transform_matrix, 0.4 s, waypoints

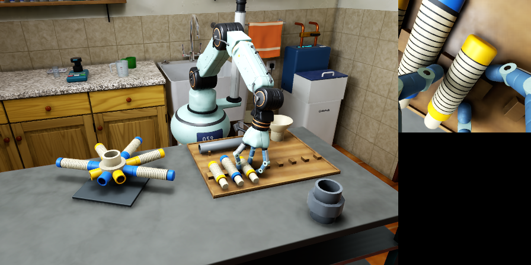R 587 -45 30, -2 -21 -98, 6 98 -21, 57, tips 0 -36 146, 31 18 146, -31 18 146. Base. Camera 1357 -486 594, -85 29 -44, 33 94 -2
matrix: -0.998 0.059 -0.016 0.587 0.061 0.976 -0.208 -0.045 0.003 -0.208 -0.978 0.030; gripper: 0.057; thumb: 0.000 -0.036 0.146; index: 0.031 0.018 0.146; middle: -0.031 0.018 0.146
base: 0.000 0.000 0.000

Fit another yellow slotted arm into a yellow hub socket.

matrix: -0.998 0.059 -0.016 0.587 0.061 0.975 -0.214 -0.045 0.002 -0.214 -0.977 0.030; gripper: 0.055; thumb: 0.000 -0.033 0.147; index: 0.029 0.017 0.146; middle: -0.029 0.017 0.146
